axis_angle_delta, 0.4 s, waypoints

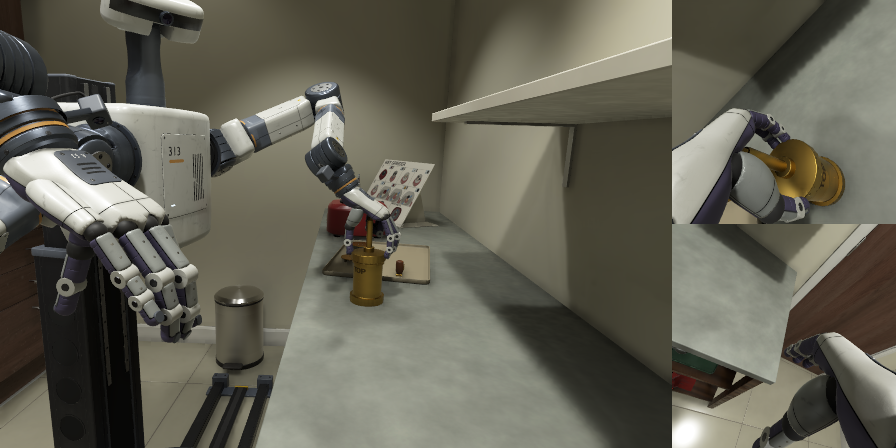R 341 -469 1000, 0 0 -100, 100 0 0, 96, tips 15 -12 123, 21 106 124, 4 106 125, -13 107 122, -28 104 102. L 484 128 916, 0 0 -100, -100 -2 0, 67, tips 15 -4 124, 24 -85 125, 6 -86 125, -10 -41 58, -21 -40 52. Base. Camera 582 -774 1147, -19 96 -19, 98 20 3

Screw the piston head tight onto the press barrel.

right position: 0.1 0.0 0.0; rotation: -0.60 0.80 0.02 0.2
left position: -0.1 0.0 -0.6; rotation: 0.00 0.01 -1.00 39.5; gripper: 5.2; thumb: 0.2 -3.1 -0.4; index: -0.1 1.5 -0.1; middle: 0.0 1.5 -0.3; ring: -0.1 -0.2 -0.2; little: 0.0 -0.2 -0.2
base: 0.0 0.0 0.0
